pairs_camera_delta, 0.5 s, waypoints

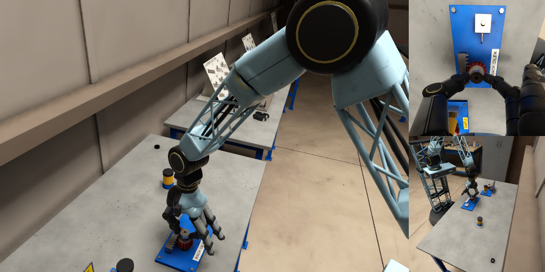R -60 296 880, -7 87 49, 92 24 -30, 27, tips 0 -27 176, 30 107 171, 0 24 178, -30 97 176. Base. Camera 773, 6 -87 -49

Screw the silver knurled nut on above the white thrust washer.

position x=+1 y=+0 z=+1 rotation rx=+3.8 ry=-47.6 rz=-26.7 grip=+7 thumb thumb_x=+0 thumb_y=-3 thumb_z=+0 index index_x=+0 index_y=+0 index_z=+0 middle middle_x=+0 middle_y=+3 middle_z=+0 ring ring_x=+0 ring_y=+0 ring_z=+0 | base forward=+0 left=+0 turn_left=+0.0
